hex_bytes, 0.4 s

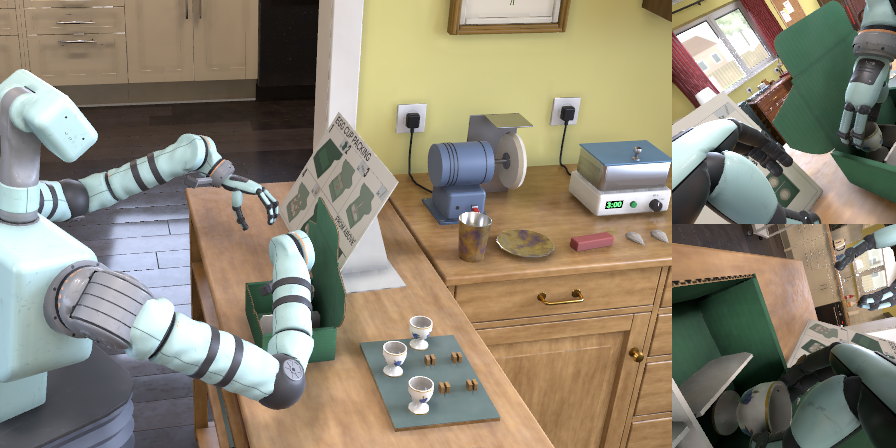R -17 1026 1687, 37 90 21, -33 -9 94, 39, tips 12 14 104, 18 66 105, 3 65 105. L -122 943 1821, 30 91 -29, -94 34 10, 45, tips 13 -10 104, 18 -68 105, 3 -68 105. Base. Camera 1106, 2 46 89, 100 -5 0

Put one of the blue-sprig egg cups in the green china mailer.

8867E2901800800800B388118038098008008008008008008008008008008008006FF800800800800800800800800800800800800
